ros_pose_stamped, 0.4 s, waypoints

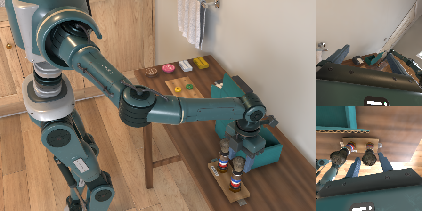R 435 -586 137, -1 2 -100, 23 -97 -2, 53. L 388 209 520, 65 -76 -7, -73 -64 23, 110. Base. Camera -71 -1198 962, 29 72 -63, 93 -38 -1
right_pose: {position: {x: 0.4354, y: -0.5864, z: 0.1367}, orientation: {x: -0.993, y: -0.114, z: 0.002, w: 0.009}}
right_gripper: {position: 0.0525}
left_pose: {position: {x: 0.3877, y: 0.2086, z: 0.5203}, orientation: {x: 0.696, y: -0.226, z: 0.581, w: 0.357}}
left_gripper: {position: 0.1100}
base: {forward: 0.0000, left: 0.0000, turn_left: 0.000}

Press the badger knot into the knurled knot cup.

right_pose: {position: {x: 0.4308, y: -0.5902, z: 0.1769}, orientation: {x: -0.993, y: -0.114, z: -0.024, w: -0.022}}
right_gripper: {position: 0.0708}
left_pose: {position: {x: 0.3876, y: 0.2086, z: 0.5200}, orientation: {x: 0.696, y: -0.226, z: 0.581, w: 0.357}}
base: {forward: -0.0002, left: 0.0001, turn_left: 0.000}
